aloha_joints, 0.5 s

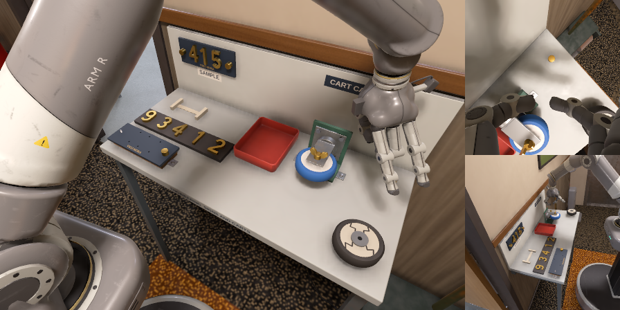R joints 25 40 -20 84 -3 57 87, 571 -431 130, 8 -15 -99, -86 -51 0, 21, tips 0 -23 158, 30 125 157, 0 21 160, -30 125 157. Torso joints 778. Base. Camera 26 -304 597, 64 27 -72, 35 -93 -4
[0.437, 0.698, -0.351, 1.469, -0.052, 0.996, 1.522, 0.14, 0.000, -0.023, 0.158, 0.030, 0.125, 0.157, 0.000, 0.021, 0.160, -0.030, 0.125, 0.157, 0.778, 0.000, 0.000, 0.000]

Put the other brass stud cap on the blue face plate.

[0.554, 0.921, -0.315, 1.273, 0.020, 0.929, 1.460, 0.14, 0.000, -0.024, 0.158, 0.030, 0.125, 0.157, 0.000, 0.022, 0.160, -0.030, 0.124, 0.157, 0.778, 0.000, 0.000, 0.000]
